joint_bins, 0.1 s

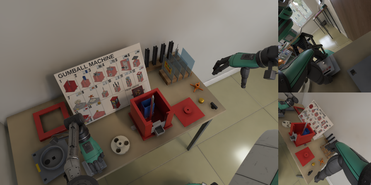R joints 99 92 -64 125 99 -73 11, 428 -300 318, 0 1 -100, 91 42 1, 96, tips 15 -12 123, 21 106 124, 4 106 125, -13 107 122, -28 104 102. L joints 89 31 -107 46 113 -112 -162, 487 302 27, -15 -2 -99, 99 5 -15, 65, tips 15 -7 125, 24 -86 126, 6 -87 125, -10 -40 64, -21 -39 57. Torso joints 206. Base. Camera 198 247 925, 48 -29 -83, -50 -86 1

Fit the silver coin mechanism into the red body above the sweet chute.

128 128 128 128 128 128 128 255 128 128 128 128 128 128 128 128 128 128 128 128 128 128 128 129 128 128 129 128 127 128 130 128 128 128 128 128 128 128 129 128 128 128 127 128 128 128 128 128 128 128
